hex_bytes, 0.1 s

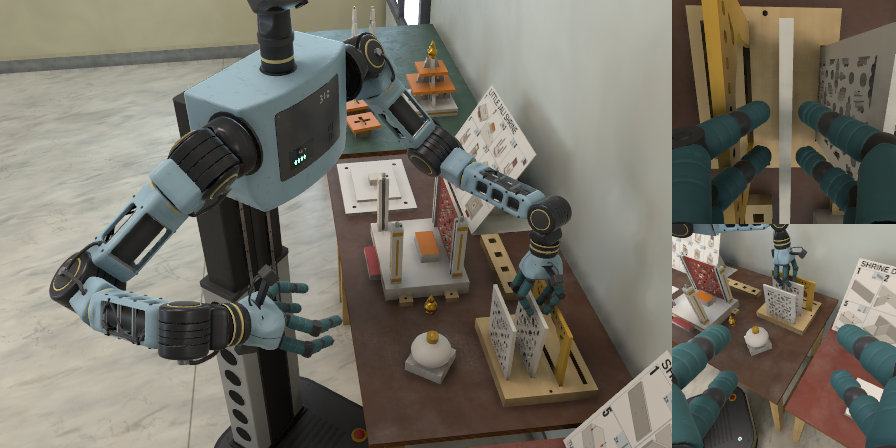R -57 733 714, 73 43 53, 59 0 -81, 70, tips 19 -43 131, 19 43 131, -19 43 131, -19 -43 131. L 405 1044 1033, -2 98 -18, -99 -4 -9, 18, tips 19 17 131, 19 -17 131, -19 -17 131, -19 17 131. Base. Camera 1198, -2 62 79, 100 3 0

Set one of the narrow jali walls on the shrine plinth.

8008008008008008005F4800800800800800800800800800800800800800800800800800800E748007E680080081A8008008218008007E7800800800800
